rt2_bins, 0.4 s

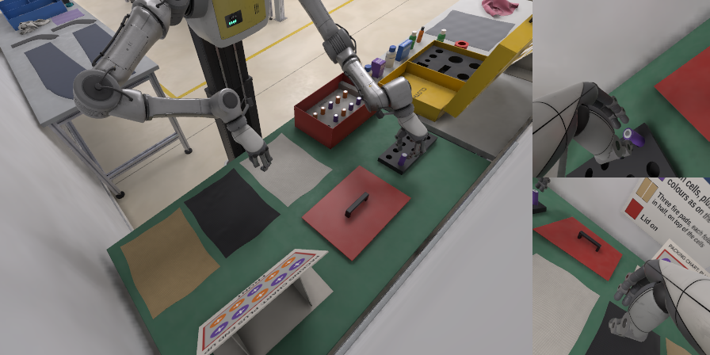R 491 -272 1003, 0 0 -100, 100 1 0, 30, tips 15 27 134, 26 73 135, 6 74 135, -11 43 71. L 778 185 913, -1 0 -100, -100 -1 1, 28, tips 15 -29 134, 26 -72 136, 7 -73 135, -11 -43 71. Base. Camera 1033 -599 1727, -52 33 -79, 65 76 -11

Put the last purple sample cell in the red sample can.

0 128 128 128 128 128 128 181 128 128 128 128 128 128 128 128 128 128 128 128 128 128 112 128 128 128 186 128 128 128 128 128 128 128 128 128 128 128 128 128 128 128
